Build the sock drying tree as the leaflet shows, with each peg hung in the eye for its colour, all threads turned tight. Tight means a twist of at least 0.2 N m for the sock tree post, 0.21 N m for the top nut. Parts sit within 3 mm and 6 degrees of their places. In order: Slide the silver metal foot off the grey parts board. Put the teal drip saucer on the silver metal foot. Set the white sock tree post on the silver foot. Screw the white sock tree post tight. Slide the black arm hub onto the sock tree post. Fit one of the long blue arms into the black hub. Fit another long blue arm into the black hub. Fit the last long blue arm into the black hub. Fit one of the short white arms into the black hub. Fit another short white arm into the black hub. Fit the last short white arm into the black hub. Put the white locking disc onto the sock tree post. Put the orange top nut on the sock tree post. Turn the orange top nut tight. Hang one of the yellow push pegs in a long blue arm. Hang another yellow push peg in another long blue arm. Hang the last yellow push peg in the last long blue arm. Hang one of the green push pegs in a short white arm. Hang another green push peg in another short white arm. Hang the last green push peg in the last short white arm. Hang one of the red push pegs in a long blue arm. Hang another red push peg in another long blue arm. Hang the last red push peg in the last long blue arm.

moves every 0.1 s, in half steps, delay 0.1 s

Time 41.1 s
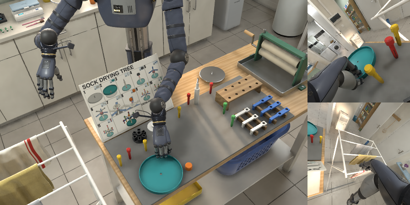C545 R375717498500600500485500401096t515488623i521606624m504606625r487607622l472604602e341709581 L487778445502598479492521597000t515463624i521449626m504447625r488441621l472449610e517725552

Lt505466482i497521490m501509496r500504499
L500500500i497522489m501509495
L500502500i497523489r500504499
L500502500502500500500t504468483
Lr501504498
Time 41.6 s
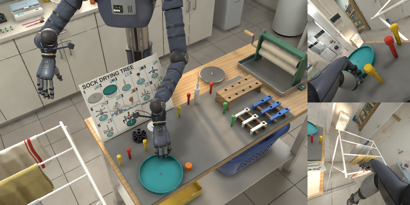C545 R375717498500600500485500401096t515488623i521606624m504606625r487607622l472604602e341709581 L487778445501598479492521598000t515461623i521448626m505448625r487442621l472451609e517725552

hold
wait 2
L500498500
L500480500
L500458500
